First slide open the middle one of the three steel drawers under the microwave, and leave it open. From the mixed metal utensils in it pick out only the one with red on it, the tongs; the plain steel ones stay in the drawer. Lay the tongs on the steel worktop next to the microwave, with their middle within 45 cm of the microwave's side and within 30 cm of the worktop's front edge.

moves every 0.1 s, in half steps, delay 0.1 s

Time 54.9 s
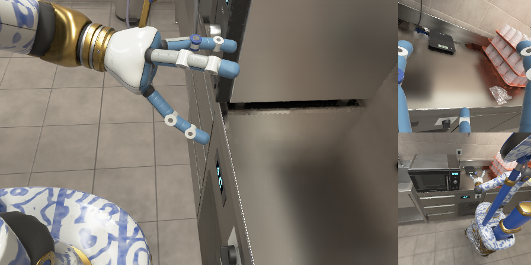C550 R512574331597516481480507402142t500418647i571541647m429541647e444520275

hold
Rt500508503i497498502m503498502
Rt500537510i482492507m517490507
Rt500569507i462482510m536479510
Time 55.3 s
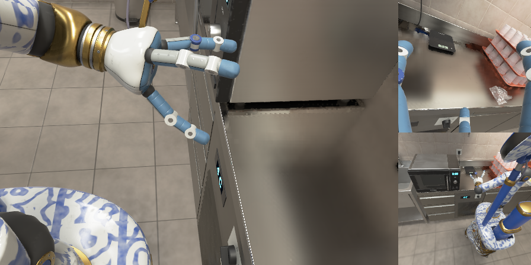C550 R512574331597516481480507402142t500419647i570541647m430541647e444520275

Rt500592489i451476507m547472507
Rt500579476i456478502m543475502
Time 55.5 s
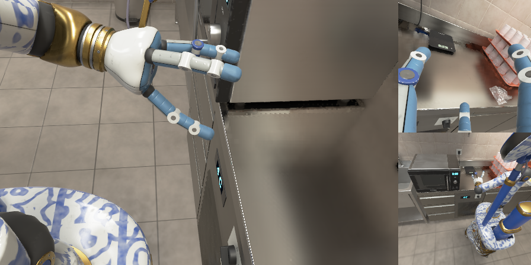C550 R512574331597516481480507402121t500439654i562537651m437536651e444520275

Rt500547478i472486499m527484499
Rt500518488i494497500m505497500
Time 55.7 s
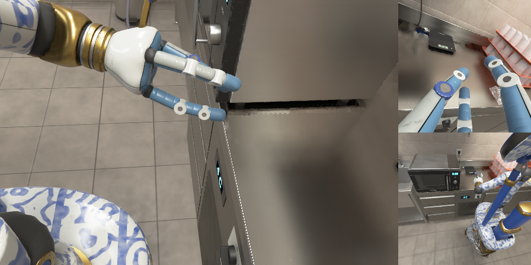C550 R512574331597516481480507402034t500511645i526519657m472516657e444520275

Rt500505496i498498499m502499499
Rt500493505i495495492m505497492
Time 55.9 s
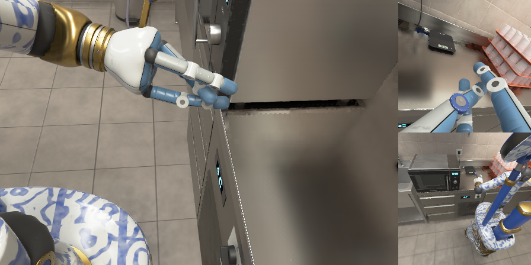C550 R512574331597516481480507402031t500529634i516514656m482510656e444520275

Rt500481511i495493473m507496473
Rt500474513i499496459m503499459
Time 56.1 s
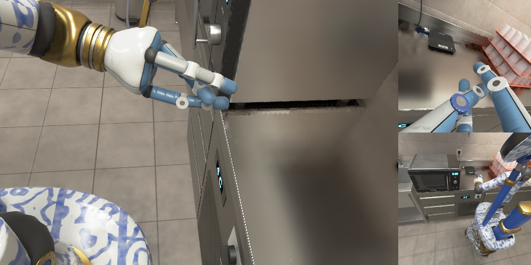C550 R512574331597516481480507402028t500528634i514512654m483509654e444520275

Rt500479508i506501462m496503462
Rt500485507i504504477m495505475
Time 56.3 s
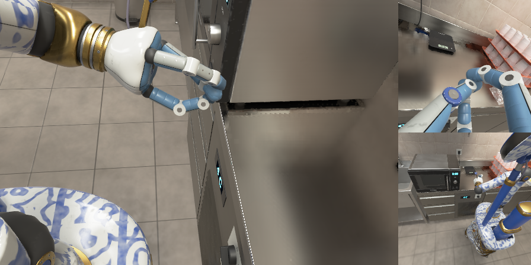C550 R512574331597516481480507402014t500520639i512505635m489504634e444520275

Rt500492503m498503489
Rt500495501i503502497m497502497
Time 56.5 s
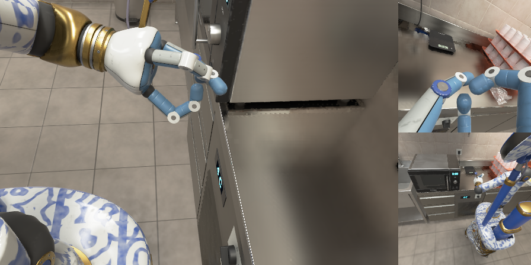C550 R512574331597516481480507402008t500505646i514508612m486508612e444520275

Rt500496501i502501497m499501499
R500508507498498501500
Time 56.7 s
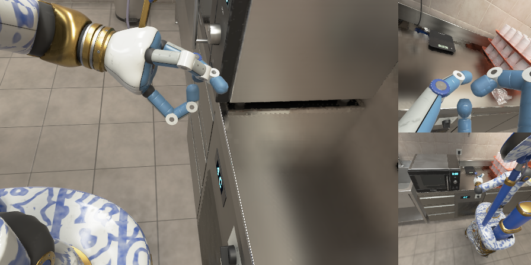C550 R512574331597516481480507402010t500503646i515509611m484509609e444520275

R498518517496498500500
R497536532491494501500
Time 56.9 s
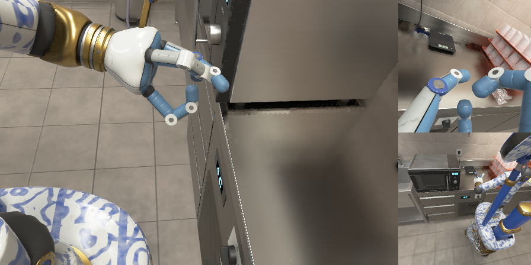C550 R512574332597516481480507402009t500500647i516510609m484509609e445520275

R496552546487492501500
R494566559483490503500
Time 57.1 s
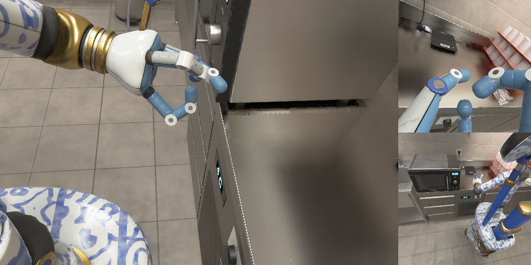C550 R511578335597515482482504402009t500500647i517510609m484509609e446520280

R493576568479488503500
R492582569479486503500
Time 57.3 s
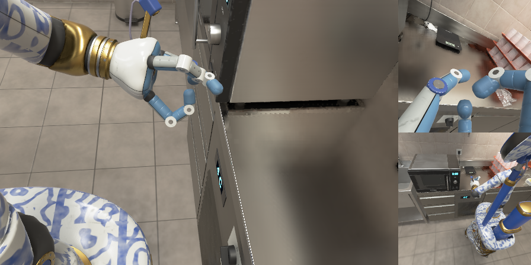C550 R511584341598515485485498401009t500500647i517510609m484509609e448520290

R492586567479486503500
R492586567480484502500
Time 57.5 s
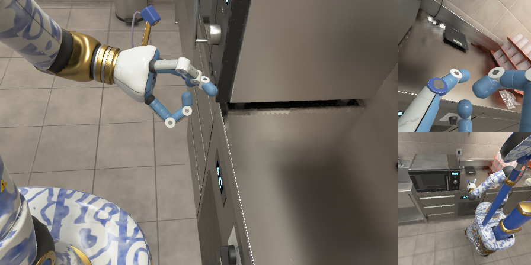C550 R510593348598514488489490401009t500500647i517510609m484509609e451522302

R491588565480484502500
R490588563480484502500
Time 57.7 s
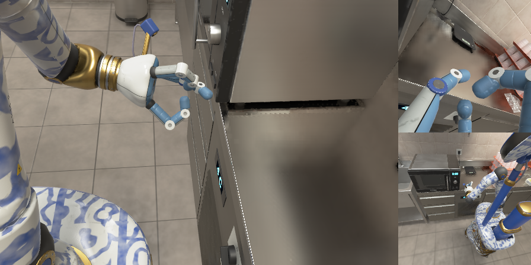C550 R509602355599514492494482402009t500500647i517510609m484509609e454526314

R490588563480484502500
R492590562482484501500
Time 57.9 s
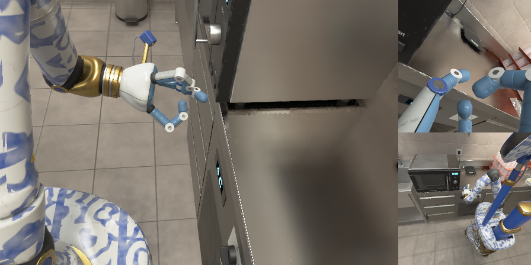C550 R508611362599514496499475403009t500500647i517510609m484509609e455532325

R493592560482484501500
R493592557482484501500
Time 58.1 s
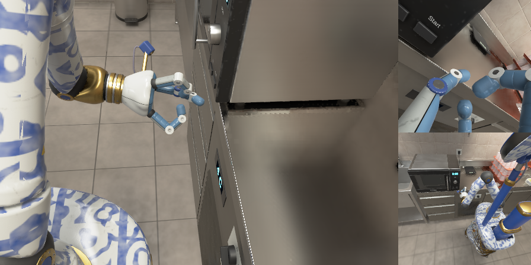C550 R507621368599514500504469405009t500500647i517510609m484509609e456538335

R495592556483484498500
R498592557483484498500
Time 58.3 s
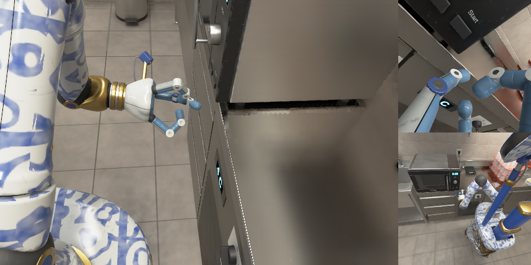C550 R506631374599514504509462408009t500500647i517510609m484509609e457546343

R498592557483482498500
R501592555484482500500
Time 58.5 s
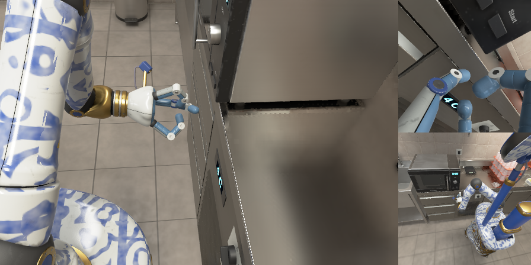C550 R506640380599513508513456411009t500500647i517510609m484509609e457555351

R503594554483482498500
R505596553483482498500
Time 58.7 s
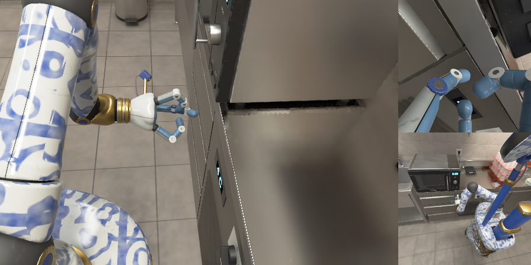C550 R506650386598513513518451415009t500500647i517510609m484509609e457564356

R507594552485482497500
R506588547486482499500
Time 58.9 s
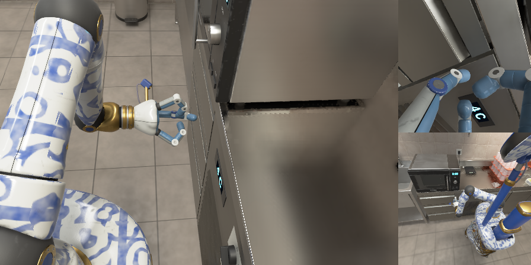C550 R506661392598513518522445419009t500500647i517510609m484509609e456574361

R506578543486484499500
R506562534490486499500
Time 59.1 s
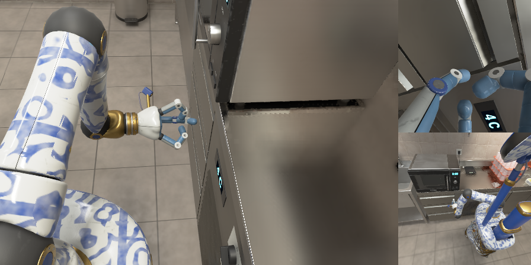C550 R507670397597513522526441423009t500500647i517510609m484509609e455583364

R505544525493488500500
R504524514
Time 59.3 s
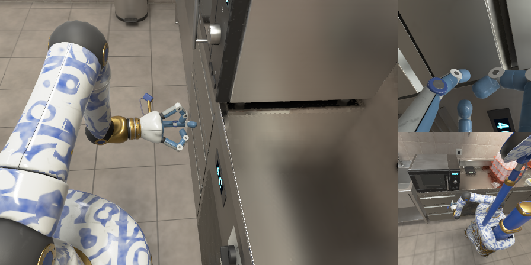C550 R508677400596513526528438427009t500500647i517510609m484509609e455590365

hold
hold
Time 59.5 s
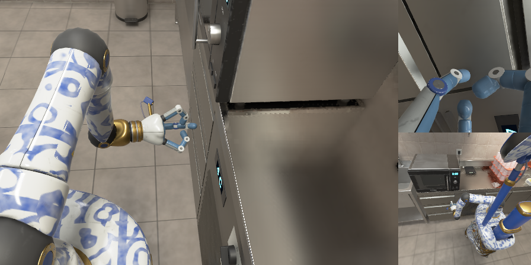C550 R508680402595513528530436429009t500500647i517510609m484509609e454592366

hold
hold
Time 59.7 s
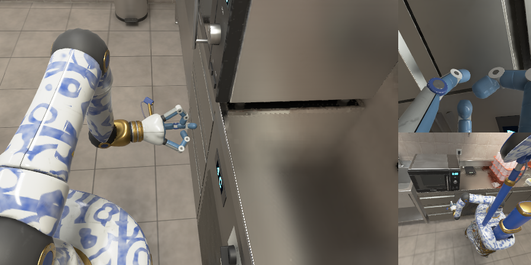C550 R508681402595514529531437429009t500500647i517510609m484509609e455592366

R500500500
R500508500e502508499
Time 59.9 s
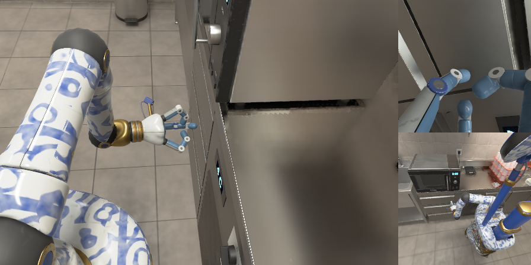C550 R508681402595514529531437429009t500500647i517510609m484509609e455592366

R500522500e502522499
R502536499e502536499
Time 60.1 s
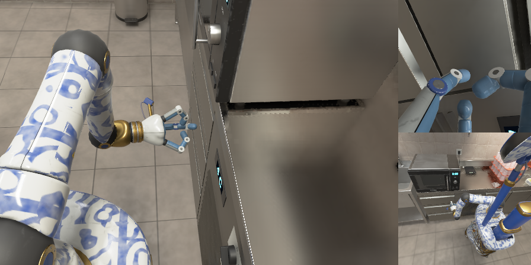C550 R508682402595514529531437429009t500500647i517510609m484509609e455593366

R500546500e500546500
R500556500e501558502
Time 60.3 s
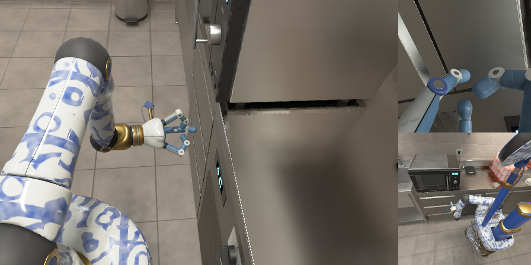C550 R508686402595514529531437429009t500500647i517510609m484509609e455597366

R500558500e499558503
R500544500e498544501
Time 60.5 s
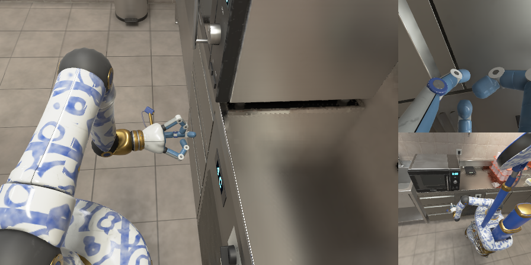C550 R508692402595514529531437429009t500500647i517510609m484509609e455602366

R500538500e500538500
R500538500e500538500
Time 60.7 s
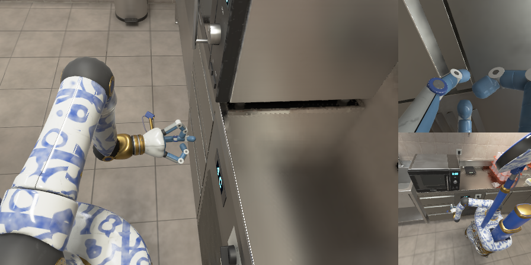C550 R508697402595514529531437429009t500500647i517510609m484509609e455608366

R500538500e500538500
R500534500e500536500
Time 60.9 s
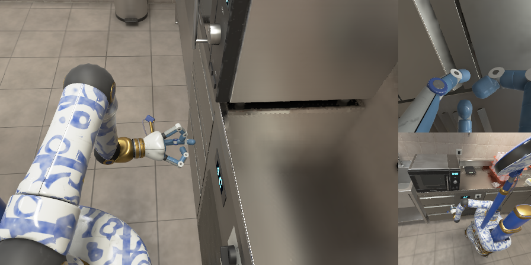C550 R508700402595514529531437429009t500500647i517510609m484509609e455612366

R500536500e500536500
R500534500e500534500
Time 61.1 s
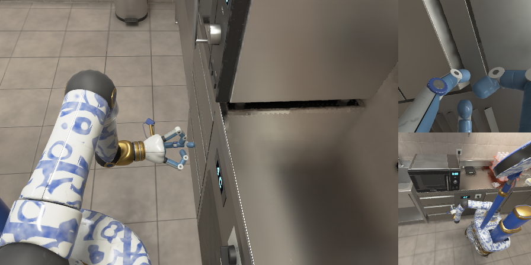C550 R508705402595514529531437429009t500500647i517510609m484509609e455615366

R500534500e500534500
R500530500e500532500
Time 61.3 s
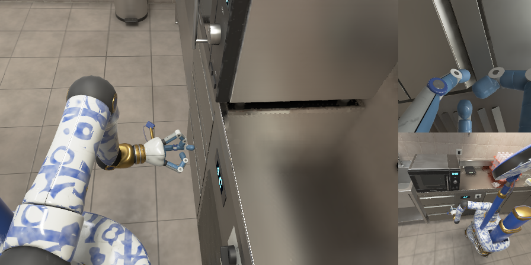C550 R508708402595514529531437429009t500500647i517510609m484509609e455619366

R500524500e501524497
hold
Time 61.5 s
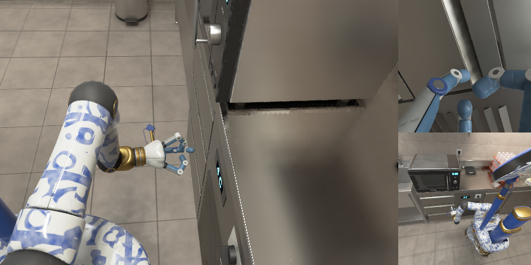C550 R508712402595514529531437429009t500500647i517510609m484509609e455623366

hold
hold
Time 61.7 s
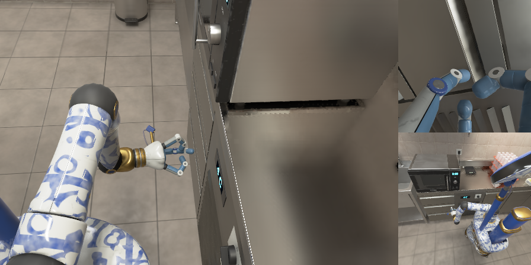C550 R508712402595514529531437429009t500500647i517510609m484509609e455624366

hold
hold
R512496500
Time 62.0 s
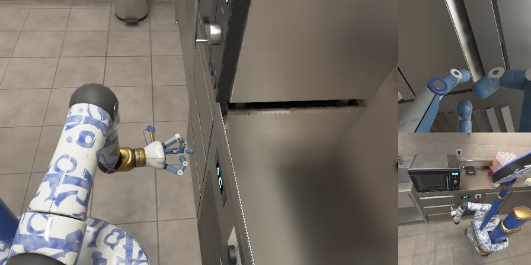C550 R508712402595514529531437429009t500500647i517510609m484509609e455624366

R523494500
R533490502
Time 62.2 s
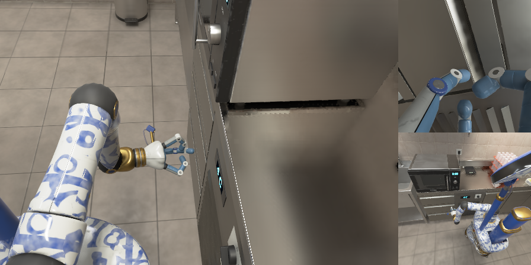C550 R509712402595514529531437429009t500500647i517510609m484509609e455624366

R534488503
R531490505
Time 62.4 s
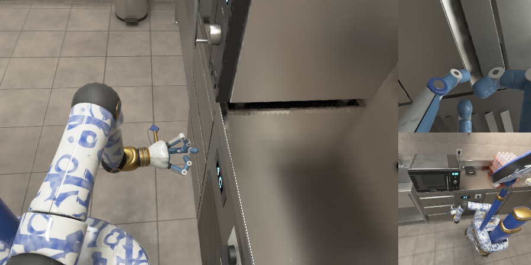C550 R512711403595514529531437429009t500500647i517510609m484509609e457623365

R527492503
R522492501
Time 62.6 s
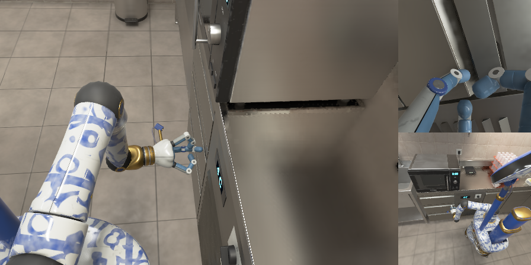C550 R515710403595514529531437429009t500500647i517510609m484509609e458622365

R517492502
R515492503
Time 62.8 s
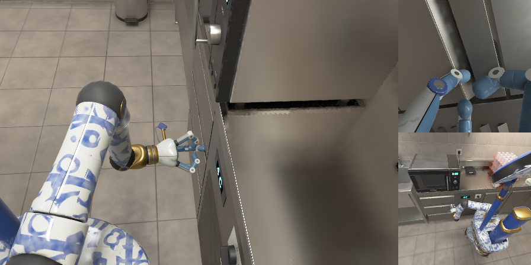C550 R518709403595514529531437429010t500501647i517510609m484509609e459621365

R513492502
R507490500
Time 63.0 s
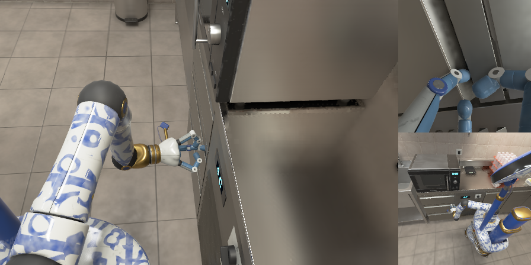C550 R519708404595514529531437429010t500500647i517510609m484509609e460620365

R504488500
R502486499
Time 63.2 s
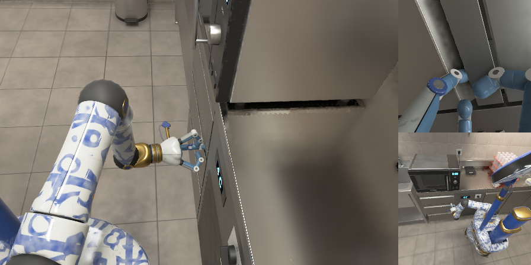C550 R520708404595514529531437429009t500500647i517510609m484509609e460620364

R503486501
R503488501
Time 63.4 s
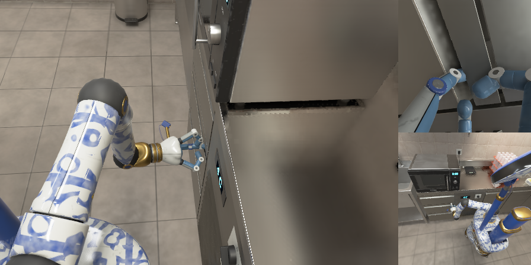C550 R520707404595514529531437429010t500498648i517510609m484509609e460619364

Rt500504498
hold
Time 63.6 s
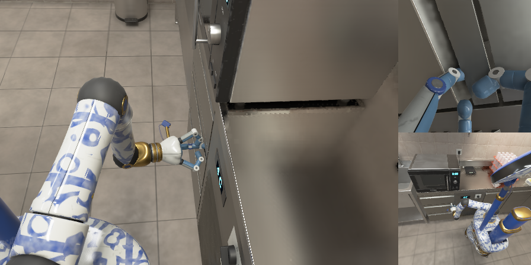C550 R520706403595515529531436429012t500497648i517510609m484509609e460618364

Rt500506497
hold
R502488503t500507496
R501484502t500508496
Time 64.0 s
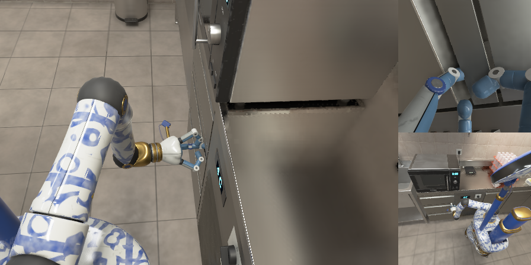C550 R520706403595515529531436430012t500496648i517510609m484509609e460618364

R497484502t500509495
R490486503
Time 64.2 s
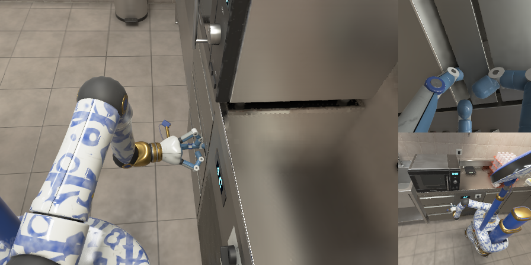C550 R520706403595515528531436430013t500495649i517510609m484509609e460617364

R480486502t500512494
R469486499
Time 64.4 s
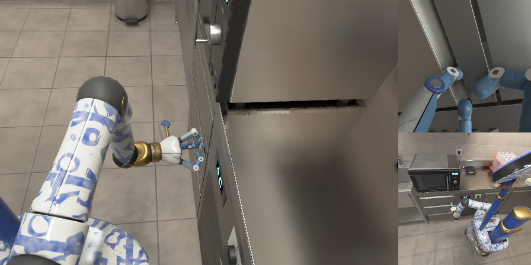C550 R520706403595515528531436430013t500494649i517510609m484509609e460617364

R455486498t500514493e484494500
R442488499t500515492
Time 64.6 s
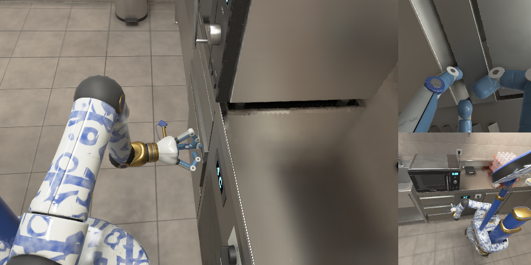C550 R517706402595515528531436430014t500493650i517510609m484509609e459617364

R426488496t500516491
R414488494t500517490
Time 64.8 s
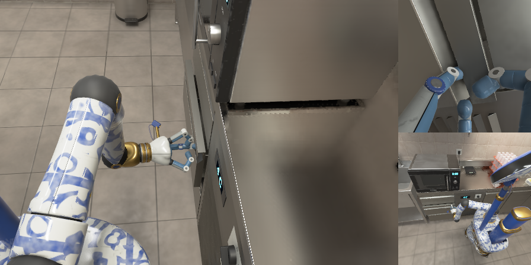C550 R511706402595515528531436430013t500494650i517510609m484509609e457617364

R401488492t500518489
R391488491t500518489
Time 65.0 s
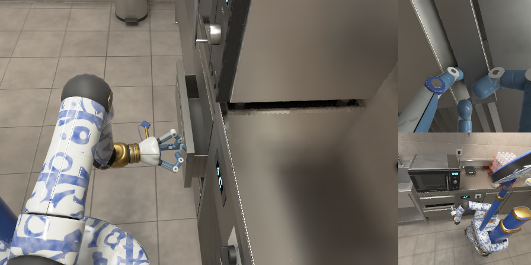C550 R502706401595515529531436430013t500495649i517510609m484509609e453617365

R381488490t500519488e444504500
R377488488t500519488
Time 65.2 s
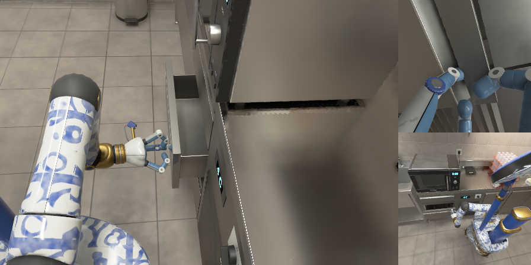C550 R491706400595515529531436430012t500496649i517510609m484509609e447617365

R375488487t500519488
R375486487t500519487
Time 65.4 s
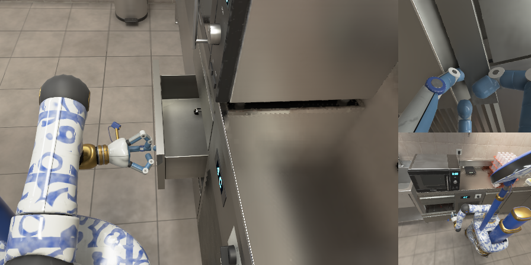C550 R479706398595515529531436430011t500497648i517510609m484509609e442619365

R377486488t500520487e421510488
R379488487e415504480
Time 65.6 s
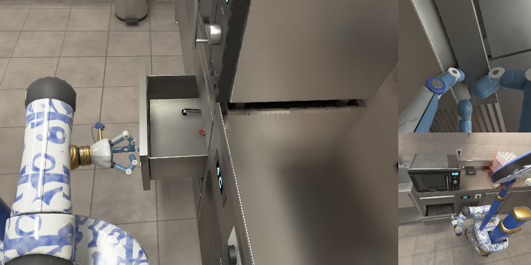C550 R467706397595515529531436430011t500497648i517510609m484509609e435620364

R386488487512502500500t500520487e414504475
R392490488521502504500t500520486
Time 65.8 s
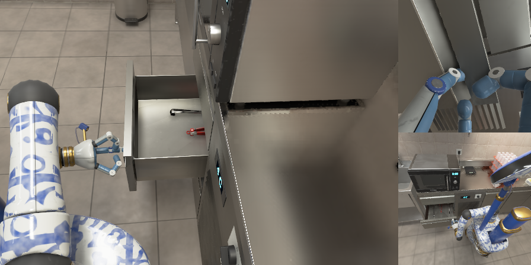C550 R455706396595515529531436429011t500498648i517510609m484509609e426621362

R403494489530504508500t500520486e455520487
R413496490536504510500t500520486e483534498
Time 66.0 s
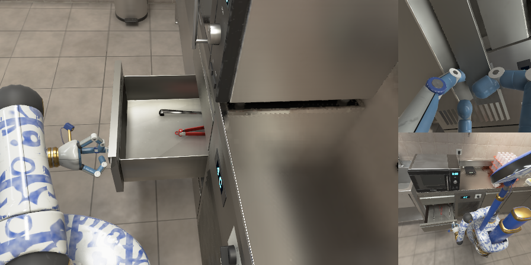C550 R445707395595515529532443424010t500499647i517510609m484509609e418623360

R427500489540506509500e488538500
R438504489540506509500e490538499
